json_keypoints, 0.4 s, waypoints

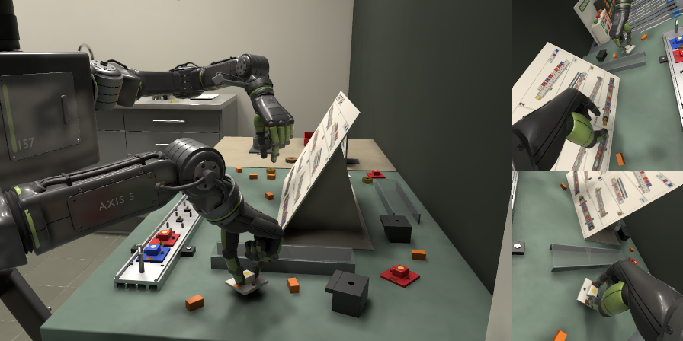R 514 -33 33, 0 -1 -100, 46 89 -1, 6, tips 15 32 124, 16 62 125, 6 44 65, -10 41 58, -22 41 52. L 427 324 135, 0 -1 -100, -76 65 0, 15, tips 15 -26 125, 15 -68 125, 7 -43 74, -10 -40 66, -22 -39 60. Base. Camera 729 -573 368, -33 90 -28, 94 35 0
{"right": {"points": [514.3, -31.8, 152.9, 507.8, -44.2, 33.0, 520.0, -20.9, 32.8], "thumb": [15.2, 31.6, 124.1], "index": [16.4, 61.9, 125.1], "middle": [6.4, 44.0, 65.3], "ring": [-9.9, 40.9, 57.9], "little": [-21.5, 40.7, 52.2]}, "left": {"points": [427.7, 325.1, 254.7, 414.0, 335.5, 134.7, 440.8, 312.7, 134.8], "thumb": [14.7, -25.6, 124.7], "index": [15.0, -68.3, 125.2], "middle": [6.7, -43.4, 73.7], "ring": [-10.2, -40.4, 66.3], "little": [-21.6, -38.9, 59.7]}, "base": [0.0, 0.0, 0.000]}

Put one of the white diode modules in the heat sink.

{"right": {"points": [465.2, 14.2, 192.9, 461.7, 3.8, 73.0, 468.1, 22.8, 72.8], "thumb": [19.8, 63.4, 110.5], "index": [21.1, 31.3, 110.5], "middle": [6.4, 45.0, 62.9], "ring": [-9.9, 41.1, 57.4], "little": [-21.3, 41.0, 51.6]}, "left": {"points": [428.1, 324.4, 254.1, 414.4, 334.8, 134.1, 441.2, 312.0, 134.2], "thumb": [14.8, -25.3, 123.7], "index": [15.5, -66.9, 125.0], "middle": [6.7, -43.5, 73.9], "ring": [-10.3, -40.2, 65.9], "little": [-21.3, -38.9, 59.8]}}
